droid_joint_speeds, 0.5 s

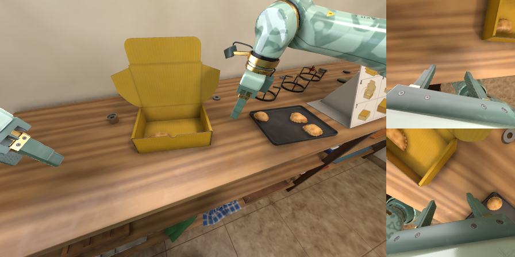R joints 129 48 -94 104 -109 108 -31, 545 -203 129, 9 12 -99, 81 -59 0, 74. L joints 151 66 -101 134 -106 116 19, 409 262 160, 17 0 -99, -17 -99 -3, 70. Torso joints 154. Base. Camera 237 -12 367, 70 -11 -70, -15 -99 0

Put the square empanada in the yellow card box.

[0.10, 0.60, -0.13, 0.01, -0.20, 0.17, -0.07, 0.24, 0.00, 0.00, 0.00, 0.00, 0.00, 0.00, 0.00, 0.37, 0.000, 0.000, 0.000, 0.000]
